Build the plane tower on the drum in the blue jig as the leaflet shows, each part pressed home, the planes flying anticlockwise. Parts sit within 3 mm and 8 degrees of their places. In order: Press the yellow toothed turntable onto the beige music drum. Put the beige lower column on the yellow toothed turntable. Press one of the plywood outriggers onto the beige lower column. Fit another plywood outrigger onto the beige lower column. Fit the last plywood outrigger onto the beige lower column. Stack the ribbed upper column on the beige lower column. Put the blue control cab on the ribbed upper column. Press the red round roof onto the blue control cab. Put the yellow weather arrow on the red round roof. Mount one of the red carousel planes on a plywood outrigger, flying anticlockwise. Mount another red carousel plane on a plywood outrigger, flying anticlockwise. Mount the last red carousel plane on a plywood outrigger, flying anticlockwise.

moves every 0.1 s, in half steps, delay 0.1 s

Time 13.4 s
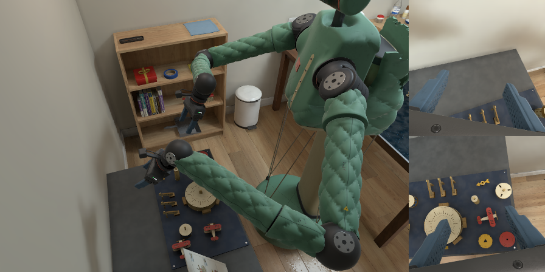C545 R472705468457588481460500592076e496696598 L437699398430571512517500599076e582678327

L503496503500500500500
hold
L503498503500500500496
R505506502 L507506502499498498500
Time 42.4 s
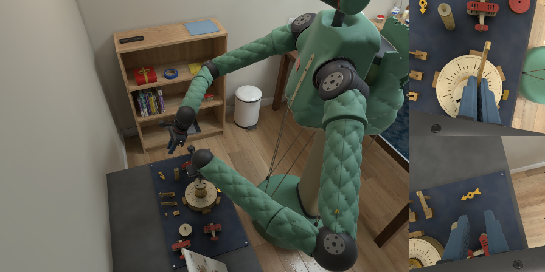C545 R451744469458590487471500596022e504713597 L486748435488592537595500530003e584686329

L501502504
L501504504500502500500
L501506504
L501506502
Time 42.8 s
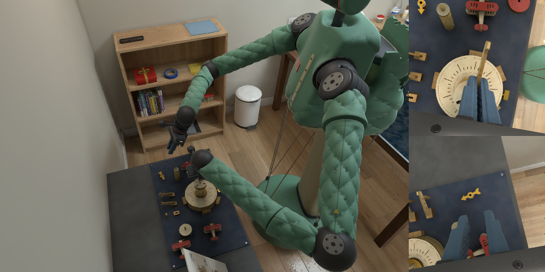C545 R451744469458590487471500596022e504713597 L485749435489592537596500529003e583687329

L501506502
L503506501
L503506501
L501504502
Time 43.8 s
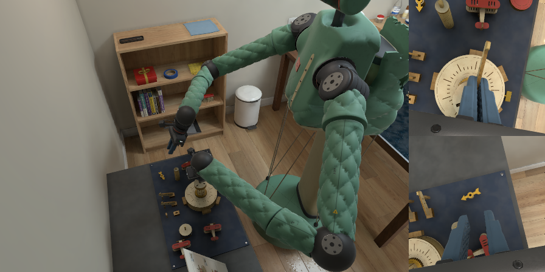C545 R451744469458590487471500596022e504713597 L485752435489592537596500529003e583688329

L501506504
L501506504
L501510504
L501514504
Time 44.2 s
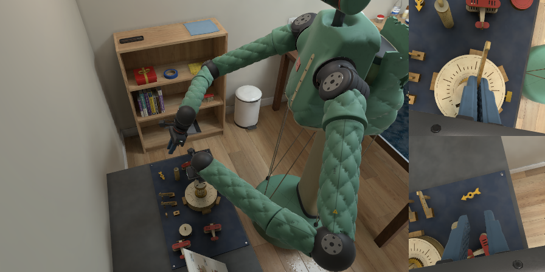C545 R451744469458590487471500596022e504713597 L485752435489592537596500529003e583688329

L501518504
L501522504
L501524504
L503498501
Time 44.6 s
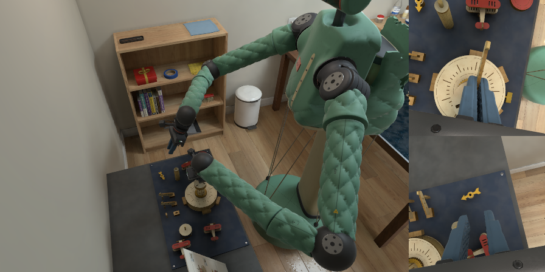C545 R451744469458590487471500596022e504713597 L485753436488592538596500529003e583689330

hold
hold
hold
hold
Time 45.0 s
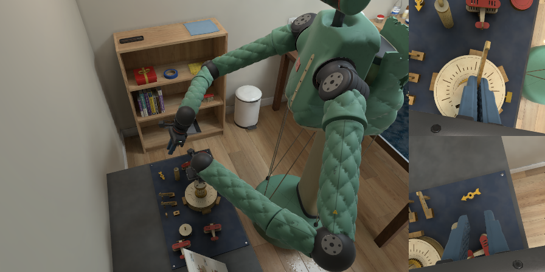C545 R450744468458590487471500596022e504713597 L485753435489592538596499529003e583689329

hold
L503498501498500501514
hold
hold
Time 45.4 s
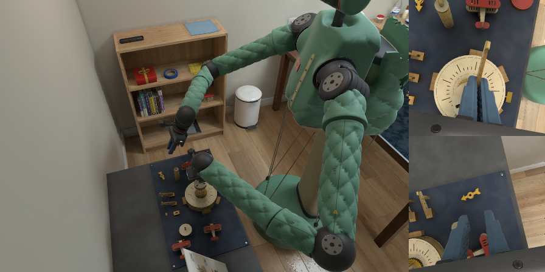C545 R451744469458590487471500596022e504713597 L485753435488592538596500529013e584688329

hold
L503494503
L503486503
L498472501500498500500
L492454497500488500500
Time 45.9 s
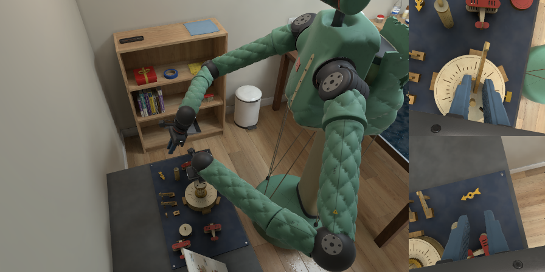C545 R451744469458590487471500596022e504713597 L485752436489592537596500529017e584688329

L483444494500474500500
L472450489500458500500
L462468485500444500503
L456496481500436500500
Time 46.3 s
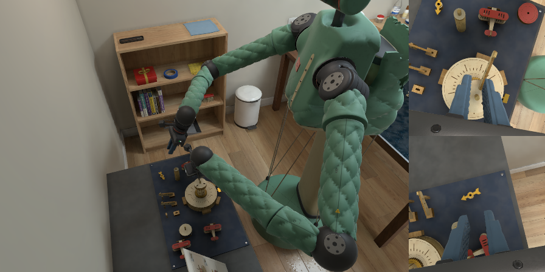C545 R451744469458590487471500596022e504713597 L482743434483592535589500545017e583685329

L453518478500432500500
L452534476498430501500
L455542477498430501500
L455548477498428501500
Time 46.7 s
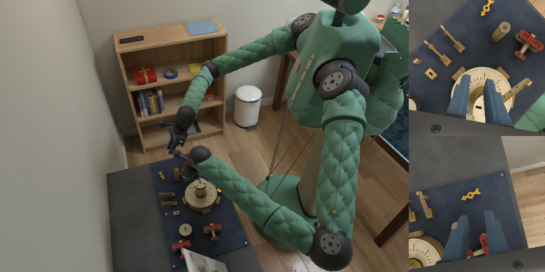C545 R451744469458590487471500596022e504713597 L472745429469592523559499580020e581689330

L455548477499428503500
L456548476499428503500e465554537
L458546475500430500500
L462540478500438500500
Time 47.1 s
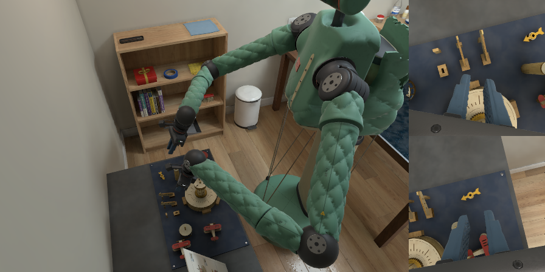C545 R451744469458590487471500596022e504713597 L462756424461592505512500599020e577699336

L469534482498446501503
L480524488498462501500
L491514493498478501500
L497504499498490501500
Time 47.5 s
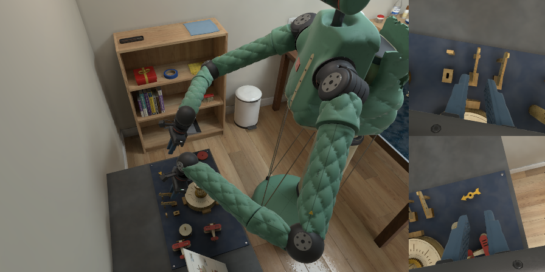C545 R450744469458590487471500596022e504713597 L455763419462592491475499597023e572708342

hold
L501496502
hold
hold
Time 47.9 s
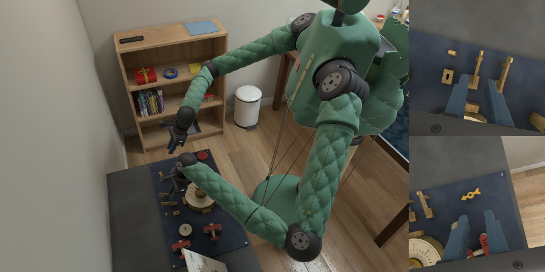C545 R451744469458590487471500596022e504713597 L455764419463592488470500595023e571709343

hold
L503506501
L503520501
L501538504
L501550504
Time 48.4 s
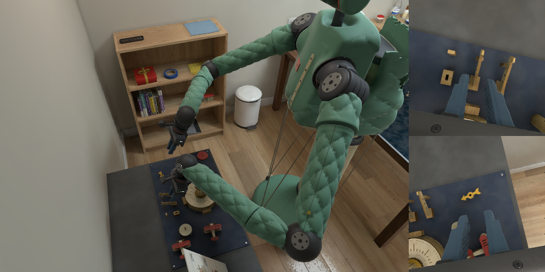C545 R451744469458590487471500596022e504713597 L454767419463592488470500596023e571710344

L503552503
L503542501
L503526503
L501512502
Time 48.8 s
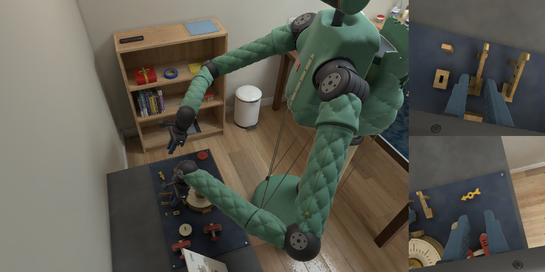C545 R451744469458590487471500596022e504713597 L454778419463592488470500596023e572714345

hold
L503498501
L503496501500500500477
hold
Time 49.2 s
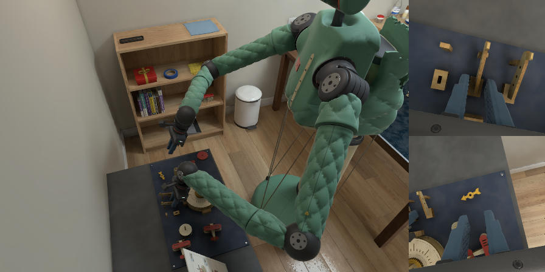C545 R451744469458590487471500596022e504713597 L455779419463592488470500596019e572715346

hold
hold
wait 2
L503492503
L503484503
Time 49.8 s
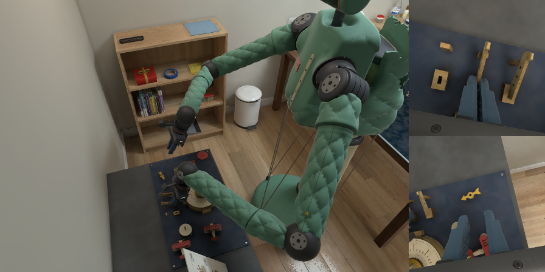C545 R451744469458590487471500596022e504713597 L454779419463592489470500596003e572715346

L501468502
L503452501
L508436503500498500500
L516424507500494500500
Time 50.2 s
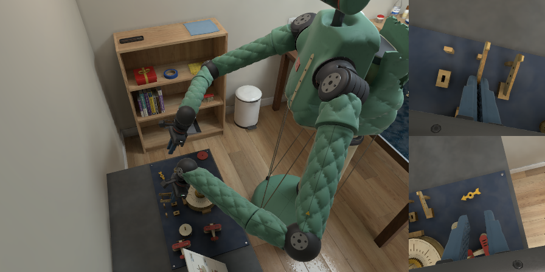C545 R451744469458590487471500596022e504713597 L455772419463592488470500595003e572713345

L533416509500484500500e490478491
L551412510500472500500
L574412514499462498500
L589416519499454498500
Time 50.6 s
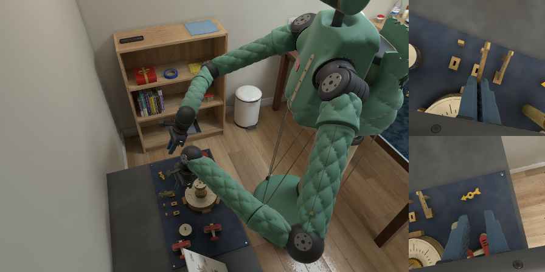C545 R451744469458590487471500596022e504713597 L462755421464592484457499590003e572708342

L591434520499454498500
L582456518499458498500
L561484513499468498500
L538506509499480498500
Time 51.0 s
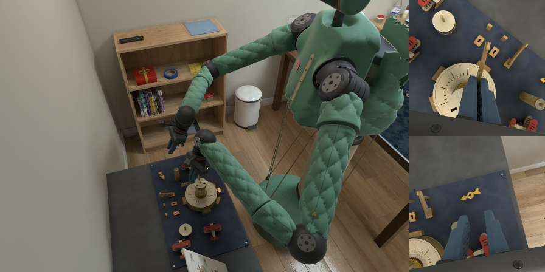C545 R451744469458590487471500596022e504713597 L479744424471592474432500574003e573707341

L522518507500490500500
L508518505500496500500
L503512503
hold
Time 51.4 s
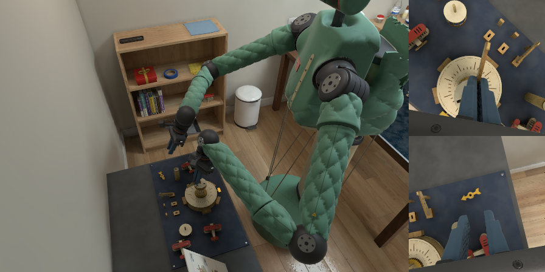C545 R451744468458590487471500596022e504713597 L483747425474592472427500569003e575710342

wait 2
L503498501
L503500501
L503504501498498501500
L503506501
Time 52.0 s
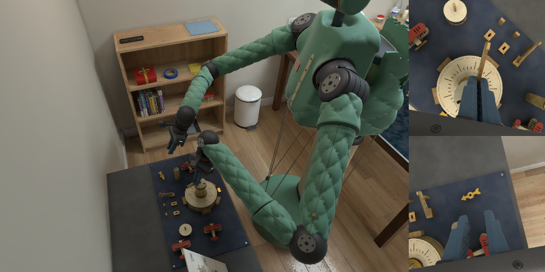C545 R451744469458590487471500596022e504713597 L483748425474592472427500569003e575710342

L503506503
L503506501
L501506502
L501506502
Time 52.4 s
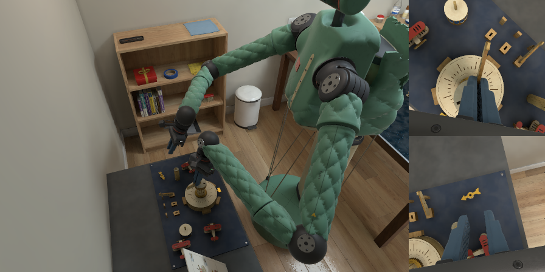C545 R451744469458590487471500596022e504713597 L483750425474592471427500568003e575711342

L503504501
hold
hold
hold
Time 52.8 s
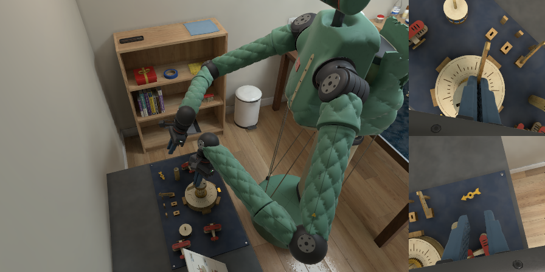C545 R451744469458590487471500596022e504713597 L483751425474592471427500568003e576711342

L501498504
L501500504
L503504501
L503506501
L503506501
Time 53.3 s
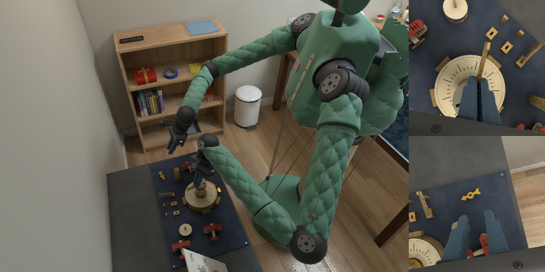C545 R451744469458590487471500596022e504713597 L483752425474592471427500568003e576712343

L501510502
L501514502
L501518502
L500522500
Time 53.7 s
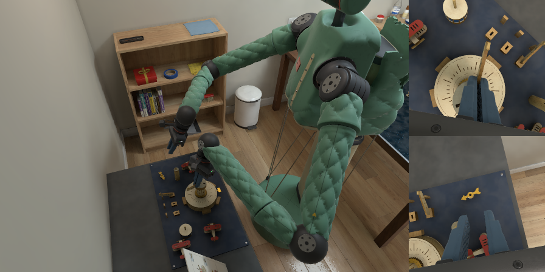C545 R451744469458590487471500596022e504713597 L483752425473592471427500568003e576712343

L501498502500500500500
hold
L501496502502500499500
hold
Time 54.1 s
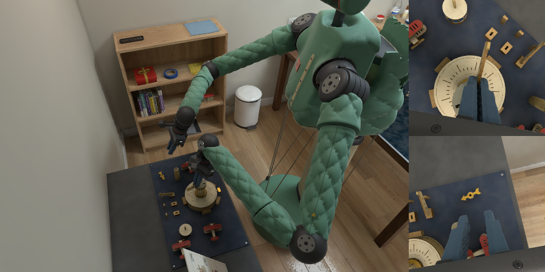C545 R450744468458590487471500596022e504713597 L483753425473592471427500568003e576712343

hold
L503498503
L503498503500500500514
hold
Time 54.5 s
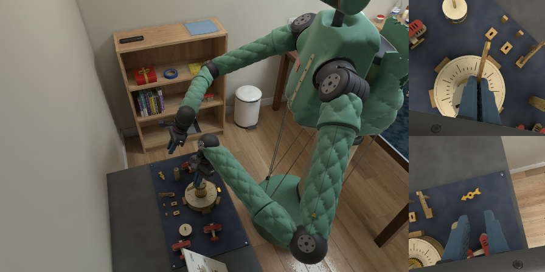C545 R451744469458590487471500596022e504713597 L483753425473592471427500568003e576712343

L503498501502500499500
L503496501
hold
L503490503
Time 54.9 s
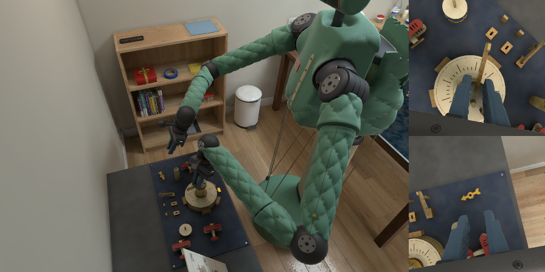C545 R451744469458590487471500596022e504713597 L483753424473592472427500568017e576712342

L503482503500500500504
R502502495 L501464497
R502508482 L497446486500500500510
R503520458 L494432468
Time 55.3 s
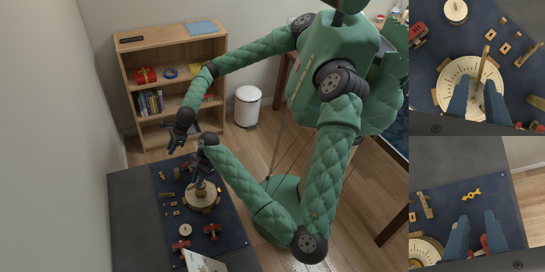C545 R451745468458590487471500596022e504713597 L483748424473592472427500568030e576711342

R504534432 L491428448498500501511
R506548405 L486446426
R503556392 L483476410498502501509
R503554392 L481510400498502501500
